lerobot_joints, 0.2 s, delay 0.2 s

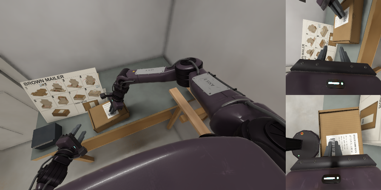R joints 74 17 -101 72 -49 12 45, 497 56 99, -9 49 -87, 98 19 0, 9. L joints -13 78 -55 130 39 -20 -31, 403 216 170, 85 -27 -45, -49 -10 -87, 40. Torso joints 815. Base. Head -20 54. Camera 125 -22 736, 54 -20 -81, -34 -94 0
{"right_j1.pos": 74.0, "right_j2.pos": 17.0, "right_j3.pos": -101.4, "right_j4.pos": 72.3, "right_j5.pos": -49.1, "right_j6.pos": 11.5, "right_j7.pos": 44.7, "right_grip.pos": 8, "left_j1.pos": -12.5, "left_j2.pos": 77.8, "left_j3.pos": -55.2, "left_j4.pos": 130.5, "left_j5.pos": 38.9, "left_j6.pos": -20.2, "left_j7.pos": -31.0, "left_grip.pos": 37, "t1.pos": 814.7, "forward.pos": 0.0, "left.pos": 0.0, "turn_left.pos": 0.0, "pan.pos": -20.1, "tilt.pos": 54.3}

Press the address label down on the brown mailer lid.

{"right_j1.pos": 73.2, "right_j2.pos": 17.1, "right_j3.pos": -103.5, "right_j4.pos": 72.9, "right_j5.pos": -46.6, "right_j6.pos": 11.2, "right_j7.pos": 45.2, "right_grip.pos": 9, "left_j1.pos": -12.5, "left_j2.pos": 77.9, "left_j3.pos": -55.2, "left_j4.pos": 130.3, "left_j5.pos": 38.7, "left_j6.pos": -20.2, "left_j7.pos": -30.7, "left_grip.pos": 37, "t1.pos": 814.7, "forward.pos": -0.1, "left.pos": -0.1, "turn_left.pos": 0.0, "pan.pos": -20.1, "tilt.pos": 54.3}
